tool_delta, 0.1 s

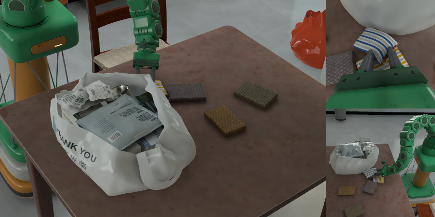R -34 1185 1585, -4 64 -77, -100 -7 -1, 41. Camera 1232, 2 63 78, 100 -3 0

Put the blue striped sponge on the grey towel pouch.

R503500498500500500490
